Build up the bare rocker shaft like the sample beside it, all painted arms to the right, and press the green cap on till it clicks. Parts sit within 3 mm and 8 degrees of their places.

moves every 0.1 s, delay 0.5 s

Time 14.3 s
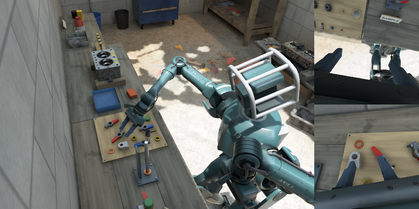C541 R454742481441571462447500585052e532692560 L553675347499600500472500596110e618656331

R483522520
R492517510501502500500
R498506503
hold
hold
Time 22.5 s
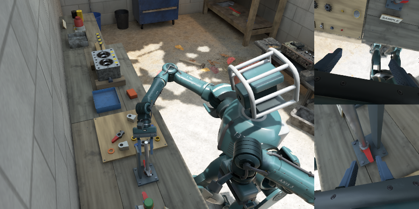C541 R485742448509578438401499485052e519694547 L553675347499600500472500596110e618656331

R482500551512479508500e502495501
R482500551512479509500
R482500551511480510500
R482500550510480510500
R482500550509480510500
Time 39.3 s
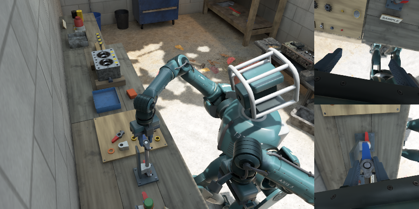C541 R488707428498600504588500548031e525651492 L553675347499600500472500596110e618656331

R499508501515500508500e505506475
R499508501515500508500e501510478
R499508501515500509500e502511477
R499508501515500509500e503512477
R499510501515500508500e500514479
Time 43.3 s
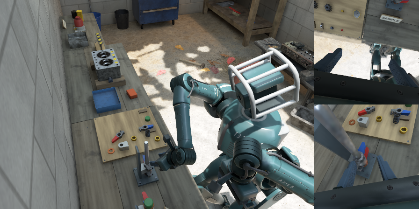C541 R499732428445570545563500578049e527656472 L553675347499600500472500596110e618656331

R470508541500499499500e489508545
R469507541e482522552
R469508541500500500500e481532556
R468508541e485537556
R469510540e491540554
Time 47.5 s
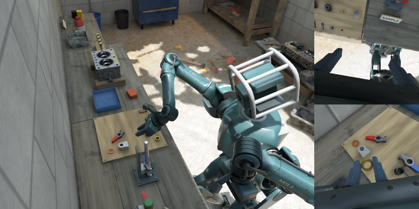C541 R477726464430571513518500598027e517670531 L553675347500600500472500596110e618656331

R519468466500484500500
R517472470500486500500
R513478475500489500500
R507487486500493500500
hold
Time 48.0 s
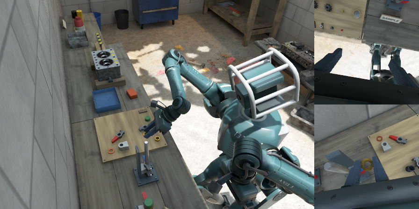C541 R489707442430571489484500599027e521660523 L553675347500600500472500596110e618656331

R500500500
hold
hold
hold
R490501494
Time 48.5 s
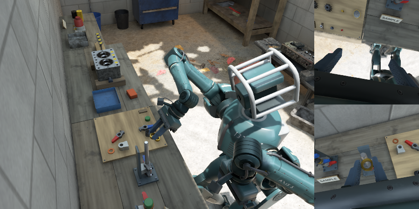C541 R494697432433571477467500595027e522657519 L553675347499600500472500596110e618656331

R481502487
R481504487
R487505491499500501500
R494507496
R498509499
R500511500e500501499
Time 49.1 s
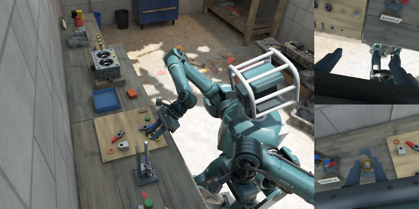C541 R490697429434571477468500595027e520658517 L553675347499600500472500596110e618656331

R501516500e499502499
R500525500e495506498
R500534500
R500543500
R500547500
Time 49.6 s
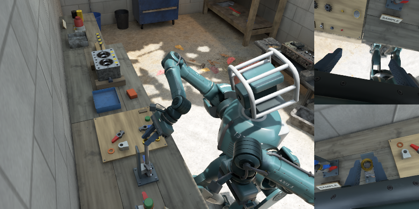C541 R487701427433570477468500595028e519659515 L553675347499600500472500596110e618656331

R500547500500500499500
R500543500e490516491
R500531500
R500519500
R500509500
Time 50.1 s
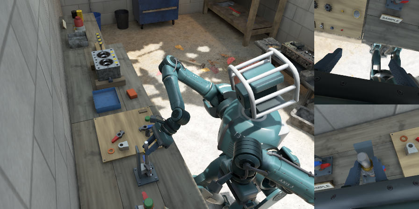C541 R487721427433570477468500595027e514666513 L553675347499600500472500596110e618656331

hold
hold
R500503500501500500511
hold
R500501500
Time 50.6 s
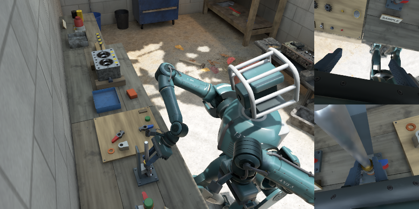C541 R487735427433570477468500595028e510672510 L553675347499600500472500596110e618656331

hold
R504495502
R511488504
R517481511500499500500
R521478519500496499500
R515485529500491499509e513496545
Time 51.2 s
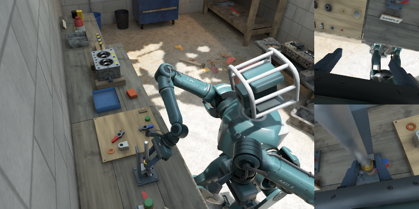C541 R487736427433570477468500595039e510672509 L553675347499600500472500596110e618656331

R503498538500486500500e516510563
R495507543500483500500e521524574
R493510543499482500500e528533575
R493510542499482500500e536537570
R493510543500482500500
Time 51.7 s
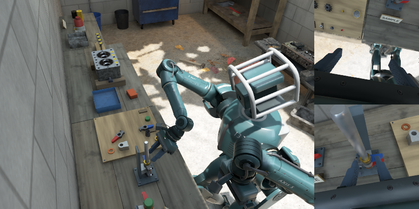C541 R494728433434571474463500593039e515668521 L553675347499600500472500596110e618656331

R492510543500482500500
R491510544500483500500
R491510544501483500500
R491511544501482501500
R493515538500484501500
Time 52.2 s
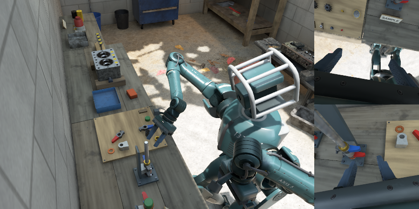C541 R492732456446570454436500577048e532686559 L553675347499600500472500596110e618656331

R495519529500488501500
R497517518501492500500
R498508507501496500500
R500502501
hold
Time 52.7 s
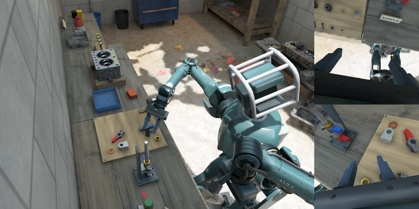C541 R487738480463570440415501553048e554704574 L553675347499600500472500596110e618656331

hold
R500509501500500500493
R499519501
R499523501
R500521501
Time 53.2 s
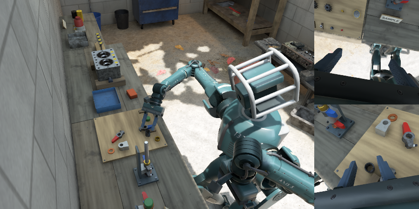C541 R486743486469571436410500544048e557706575 L553675347499600500472500596110e618656331

R500513501
hold
R500500500
R500500500500500500474
hold
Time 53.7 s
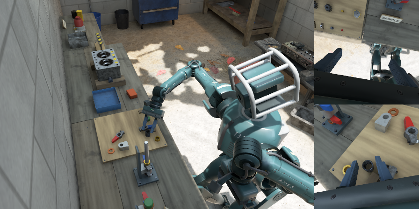C541 R486750487469571436410500544041e557706575 L553675347499600500472500596110e618656331

hold
hold
hold
hold
R500498500
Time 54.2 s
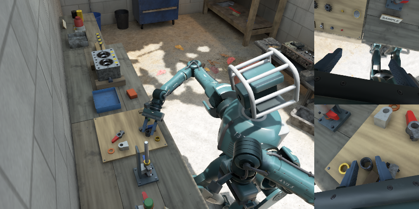C541 R486753487469571436410500544034e556706575 L553675347499600500472500596110e618656331

R500486499
R501471497
R502462489500502500500
R503459479500503500500
R505461470501504500500
R506464465500505500500
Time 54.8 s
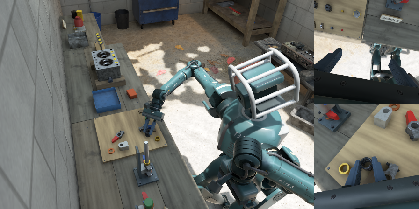C541 R486753487469571436410500544026e556706575 L553675347499600500472500596110e618656331

R506467462500505500500
R505467462500505500500
R506467462500506500500
R506467463499506500500e475464473
R505467463499506500500e478462470
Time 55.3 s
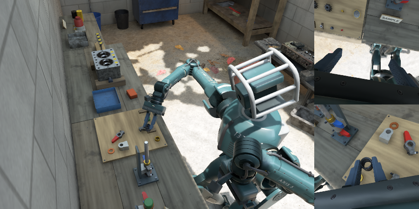C541 R488732477465571439413500549026e548699571 L553675347499600500472500596110e618656331

R505467463500505500500e481462467
R506467462500505500500
R506467463500505500500
R505471468500505500500
R504477474500504500500
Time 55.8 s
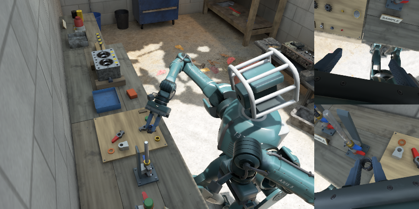C541 R491715458460571442418500557026e535685561 L553675347500600500472500596110e618656331

R502486485
hold
R500500500499500500500
hold
hold
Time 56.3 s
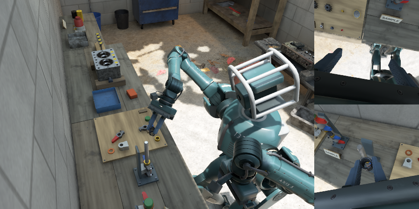C541 R494697437454571447424500565026e526664539 L553675347499600500472500596110e618656331

R494500494
R488501488
R486502484e494495484
R487502485
R490502489
